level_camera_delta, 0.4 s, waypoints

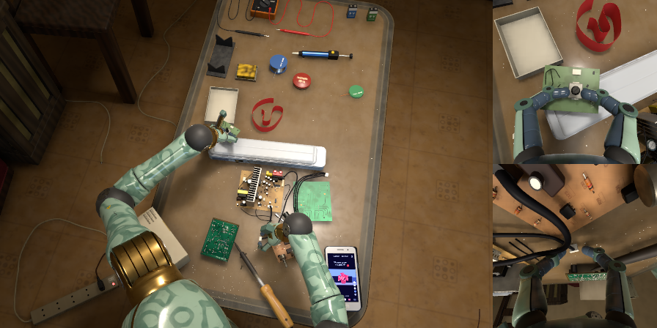R 33 1163 349, -45 89 11, -25 -1 -97, 16, tips 0 -15 96, 0 12 96. L -56 1108 632, 37 76 53, 83 -1 -56, 10, tips 0 11 84, 0 -10 85. Camera 1175, 0 90 43, 100 1 0

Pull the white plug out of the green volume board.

R499470500500500500506t500498501i500504501 L485510585499459503490t500492495i500513491
